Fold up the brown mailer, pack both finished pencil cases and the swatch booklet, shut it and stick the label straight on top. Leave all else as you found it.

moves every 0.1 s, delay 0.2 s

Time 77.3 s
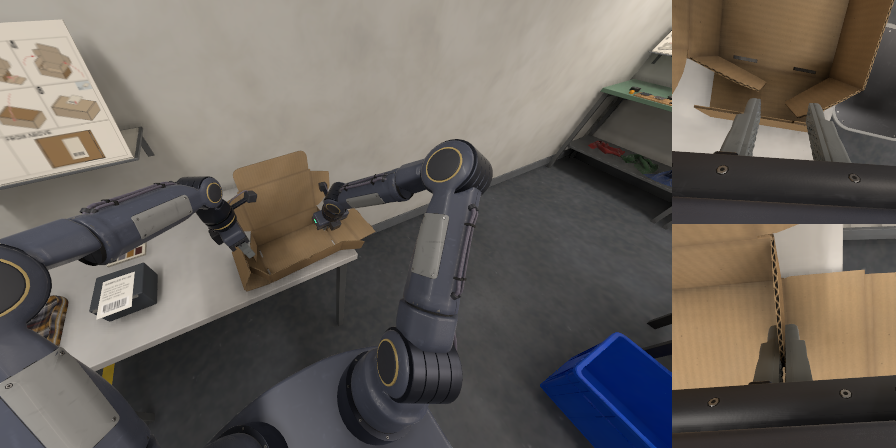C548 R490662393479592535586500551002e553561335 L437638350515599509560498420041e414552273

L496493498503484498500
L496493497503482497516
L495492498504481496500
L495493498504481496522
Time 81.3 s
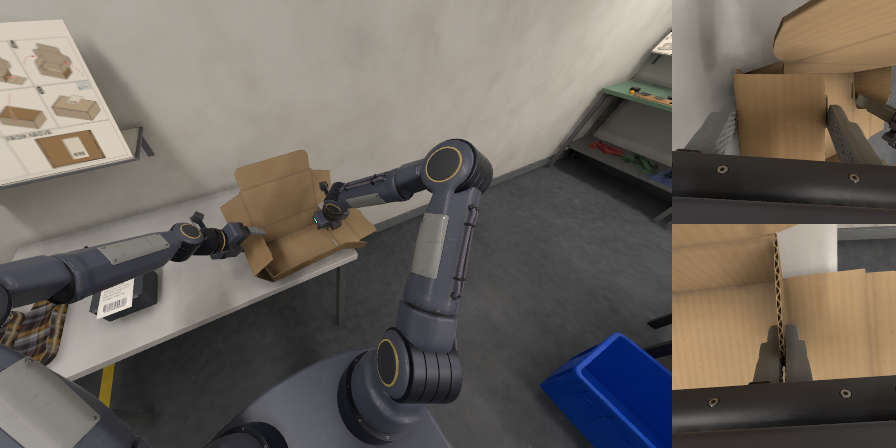C548 R491662393480591536587499550003e553561335 L436647365537572559573438530077e401558269

L507504502495497512500
L506505502494496514500
L504507501492496516500
L502508500491495517500
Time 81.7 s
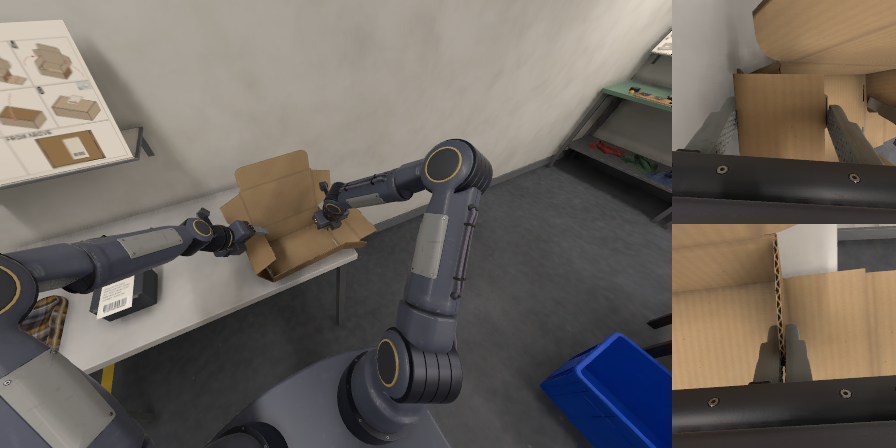C548 R491662393480591536587499550002e553561335 L437647366528578556578448534077e412553272

L500509500492494517500
L498508499493495515500
L495507497494496510500
L494506497
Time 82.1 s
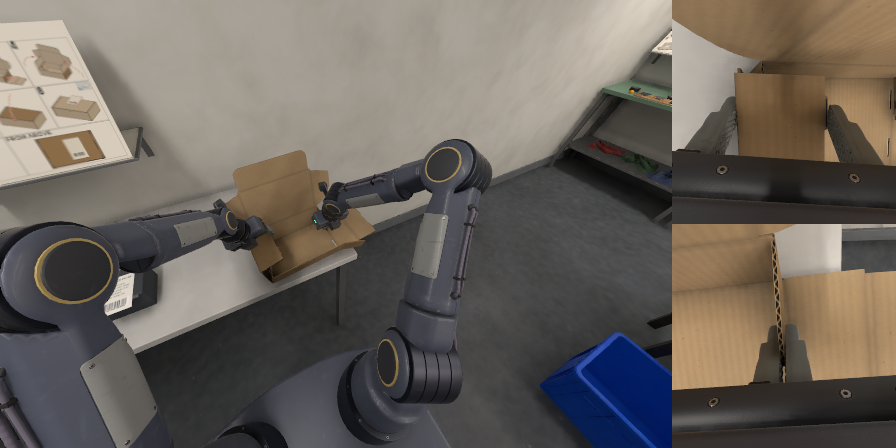C548 R490662393479591535586500551002e552561336 L440648368506587549586470542077e438548278

hold
hold
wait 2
L496508495497496505507
L498510494496495508500
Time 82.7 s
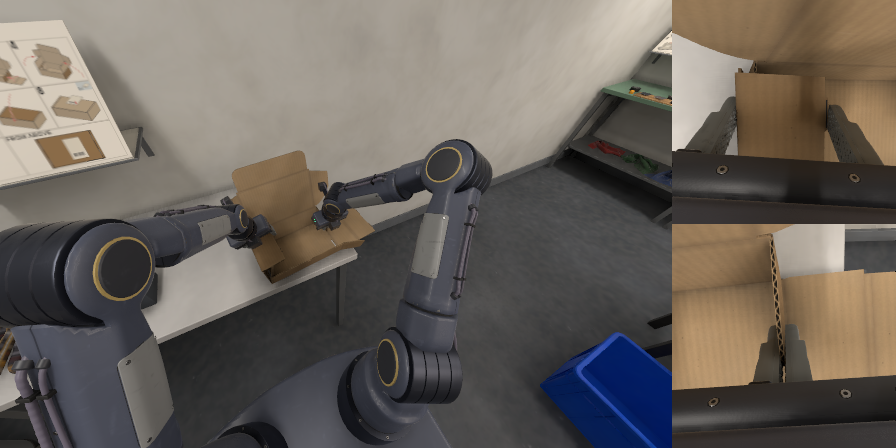C548 R490662393479591535586500552002e553561336 L440648368502588547587475543077e441548278

L498513493496494509500
L498515492496495509507
L498517491496497508500
L497516493498499507500
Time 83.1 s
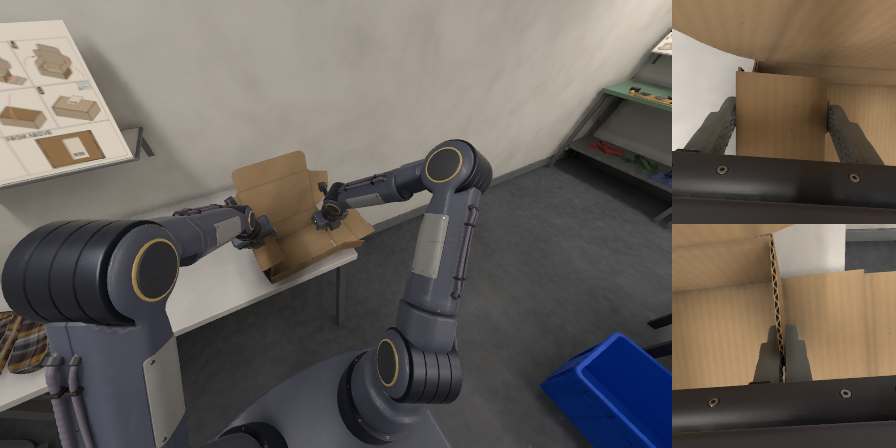C548 R490662393479591535586500552002e553561336 L441649368493589546586482548078e449549279

L495517492498499506500
L494517493498499506500
L493516493498499505500
L492515493498499504500
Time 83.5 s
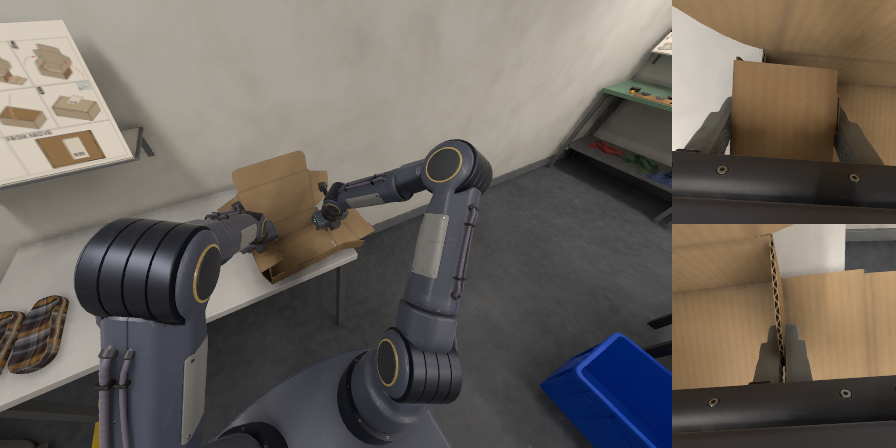C548 R490662393479591535586500552002e553561336 L440654366483588544586491551078e460552282

L494511495498499503507
L498502499500500501507
L498501499500500501500
L498501498500500501507
